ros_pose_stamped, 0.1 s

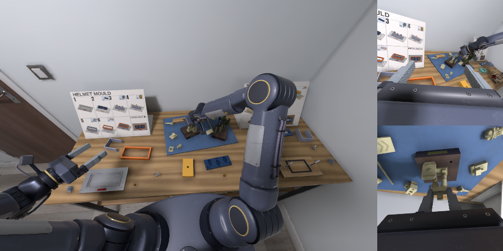R 580 -104 105, 47 17 -87, -34 94 0, 29. L 350 307 284, 75 -62 -22, -56 -78 29, 110. Base. Camera 48 -11 744, 62 -10 -78, -15 -99 0
right_pose: {position: {x: 0.5795, y: -0.1045, z: 0.1052}, orientation: {x: -0.166, y: 0.951, z: 0.045, w: 0.256}}
right_gripper: {position: 0.0289}
left_pose: {position: {x: 0.3504, y: 0.3070, z: 0.2844}, orientation: {x: 0.765, y: -0.151, z: 0.551, w: 0.296}}
left_gripper: {position: 0.1100}
base: {forward: 0.0000, left: 0.0000, turn_left: 0.000}

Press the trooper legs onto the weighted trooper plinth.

right_pose: {position: {x: 0.5792, y: -0.1048, z: 0.1016}, orientation: {x: -0.166, y: 0.952, z: 0.045, w: 0.255}}
right_gripper: {position: 0.0000}
left_pose: {position: {x: 0.3505, y: 0.3069, z: 0.2844}, orientation: {x: 0.765, y: -0.152, z: 0.551, w: 0.296}}
